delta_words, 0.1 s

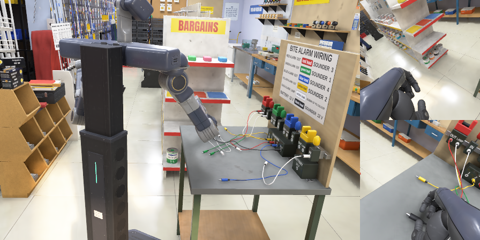R 199 650 1663, -6 97 22, 97 0 26, 8, tips 17 31 106, 18 64 108, 7 44 74, -10 40 66, -21 39 60. L -428 479 1738, 25 97 -8, -29 -1 -96, 8, tips 18 -31 106, 18 -64 108, 6 -43 74, -10 -40 66, -21 -39 60. Base. Camera 661, 2 33 94, 100 -5 0

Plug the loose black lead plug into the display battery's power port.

R down 11 tipaway 2 tipleft 1 open 1t500500500i500499500m500500500r500500500l500500499 L right 0 open 1t500500500i500500500m500499500r500500500l500500500 B500500500
